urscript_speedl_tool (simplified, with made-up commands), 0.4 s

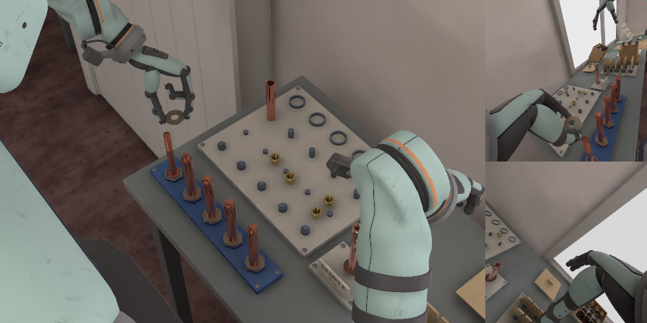R 189 729 488, 0 100 0, 80 0 60, 81, tips 13 -10 103, 18 89 104, 3 90 105. L -141 860 794, 11 87 -48, -99 6 -13, 15, tips 14 -18 105, 13 -54 105, 5 -37 57. Base. Camera 998, -3 78 63, 100 4 0

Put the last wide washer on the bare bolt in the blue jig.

right: speedl(in_tool([0.000, 0.001, 0.000, 0.00, 0.00, 0.00]), a=5)
right: rq_move(0)
right: set_thumb([0.000, 0.000, 0.000])
right: set_index([0.000, 0.000, 0.000])
right: set_middle([0.000, 0.000, 0.000])
left: speedl(in_tool([0.005, 0.034, 0.030, 0.00, 0.00, 0.00]), a=5)
left: rq_move(253)
left: set_thumb([0.000, 0.000, 0.000])
left: set_index([0.000, 0.000, 0.000])
left: set_middle([0.000, 0.000, 0.000])
set_base([0.000, 0.000, 0.000])
